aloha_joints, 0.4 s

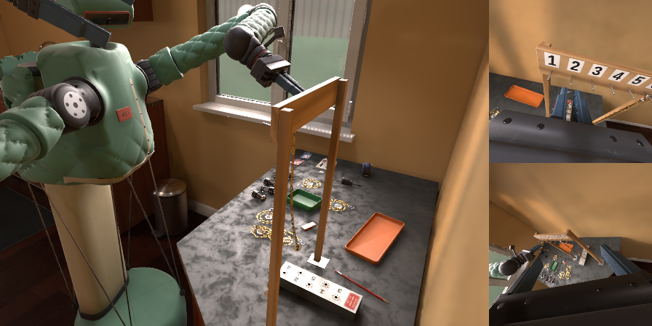R joints 20 79 41 117 -76 89 34, 513 -578 743, 78 37 -50, 17 -90 -40, 110. L joints 117 20 -96 113 -126 70 87, 743 -174 563, 81 -30 -51, -34 -94 0, 12. Torso joints 715. Camera 785 -998 749, -19 88 -43, 98 22 2
[2.044, 0.348, -1.684, 1.981, -2.197, 1.214, 1.512, 0.11, 0.342, 1.383, 0.716, 2.037, -1.331, 1.547, 0.595, 1.00, 0.715]

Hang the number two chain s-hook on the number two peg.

[2.036, 0.341, -1.686, 1.960, -2.202, 1.205, 1.501, 0.00, 0.342, 1.383, 0.715, 2.037, -1.331, 1.546, 0.594, 1.00, 0.715]
